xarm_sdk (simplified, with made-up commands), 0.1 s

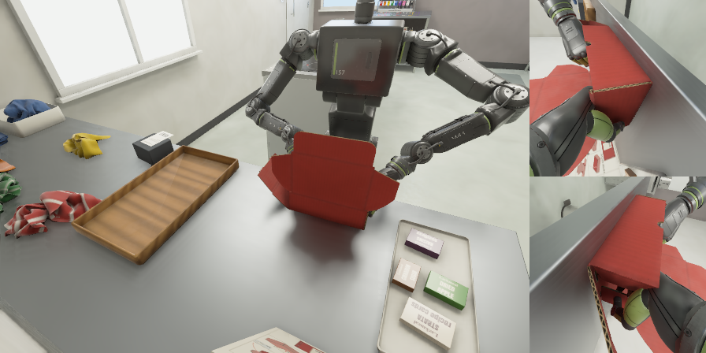R 561 -63 895, 87 -15 -47, 16 99 -2, 0, tips 16 36 107, 19 49 108, 6 46 62, -10 43 56, -22 41 51. L 561 151 891, 76 5 -65, -6 100 1, 4, tips 13 -38 123, 21 -56 123, 4 -57 125, -12 -58 121, -27 -58 109. Base. Camera 1168 131 1450, -71 -36 -60, -41 91 -6
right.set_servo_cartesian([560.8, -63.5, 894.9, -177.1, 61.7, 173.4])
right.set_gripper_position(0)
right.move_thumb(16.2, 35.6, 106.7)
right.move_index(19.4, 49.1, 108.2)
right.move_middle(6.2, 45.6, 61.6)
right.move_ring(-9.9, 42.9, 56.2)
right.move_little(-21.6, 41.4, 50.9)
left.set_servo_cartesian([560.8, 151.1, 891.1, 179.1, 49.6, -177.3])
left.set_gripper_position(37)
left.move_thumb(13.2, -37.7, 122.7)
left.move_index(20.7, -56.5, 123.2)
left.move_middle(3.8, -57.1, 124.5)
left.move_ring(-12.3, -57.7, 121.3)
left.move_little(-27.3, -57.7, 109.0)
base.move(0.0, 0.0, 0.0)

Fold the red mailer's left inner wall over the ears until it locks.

right.set_servo_cartesian([560.0, -65.4, 882.3, -176.2, 61.6, 173.8])
right.move_thumb(20.3, 55.8, 93.3)
right.move_index(24.4, 31.6, 92.8)
right.move_middle(6.5, 44.8, 63.0)
right.move_ring(-10.1, 42.4, 55.8)
right.move_little(-21.1, 41.2, 51.5)
left.set_servo_cartesian([560.6, 148.9, 881.3, 179.6, 50.0, -177.0])
left.set_gripper_position(0)
left.move_thumb(13.2, -58.7, 113.7)
left.move_index(20.7, -52.5, 122.2)
left.move_middle(4.8, -48.1, 120.5)
left.move_ring(-11.9, -51.8, 118.4)
left.move_little(-26.7, -56.5, 108.4)
